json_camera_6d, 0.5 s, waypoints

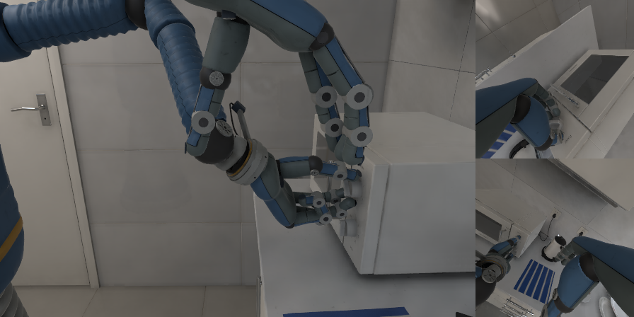R 39 -25 437, 0 94 33, 100 0 0, 154, tips 26 -17 196, 37 167 199, 7 168 200, -22 168 194. L 228 61 729, 100 -1 3, 1 -79 -62, 39, tips 26 -42 198, 42 -106 199, 11 -107 200, -19 -68 92. Camera 1319, -1 -94 -33
{"right": {"position": [0.039, -0.025, 0.437], "rotation": [0.000, -0.334, 0.943, 1.000, -0.004, -0.001], "gripper": 0.154, "thumb": [0.026, -0.017, 0.196], "index": [0.037, 0.167, 0.199], "middle": [0.007, 0.168, 0.200], "ring": [-0.022, 0.168, 0.194]}, "left": {"position": [0.228, 0.061, 0.729], "rotation": [-0.034, -0.616, 0.787, 0.008, -0.787, -0.616], "gripper": 0.039, "thumb": [0.026, -0.042, 0.198], "index": [0.042, -0.106, 0.199], "middle": [0.011, -0.107, 0.200], "ring": [-0.019, -0.068, 0.092]}}

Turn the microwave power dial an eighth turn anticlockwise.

{"right": {"position": [0.039, -0.024, 0.437], "rotation": [0.000, -0.334, 0.942, 1.000, -0.006, -0.002], "gripper": 0.154, "thumb": [0.026, -0.017, 0.196], "index": [0.037, 0.167, 0.199], "middle": [0.007, 0.168, 0.200], "ring": [-0.022, 0.168, 0.194]}, "left": {"position": [0.229, 0.062, 0.730], "rotation": [-0.034, -0.616, 0.787, 0.007, -0.787, -0.616], "gripper": 0.046, "thumb": [0.026, -0.038, 0.198], "index": [0.042, -0.110, 0.199], "middle": [0.011, -0.111, 0.200], "ring": [-0.019, -0.064, 0.106]}}
